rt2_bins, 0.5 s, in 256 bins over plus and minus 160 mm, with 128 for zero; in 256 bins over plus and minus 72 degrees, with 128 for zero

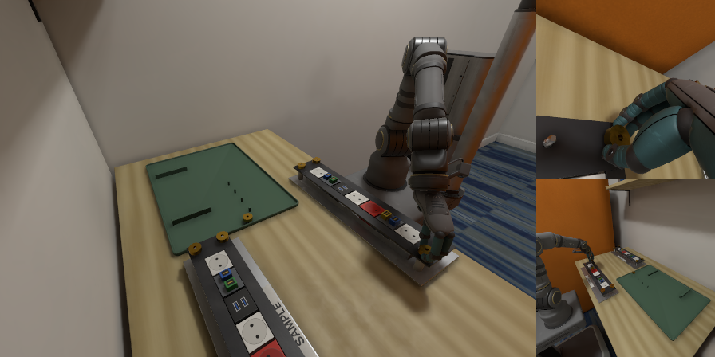R 377 318 67, 0 1 -100, 62 78 1, 18, tips 12 24 104, 18 55 105, 4 55 105. Base. Camera 795 451 453, -40 -73 -55, -87 50 -3

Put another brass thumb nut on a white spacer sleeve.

0 128 128 127 128 128 144 160 128 112 131 128 140 130 128 137 130 128 128 128
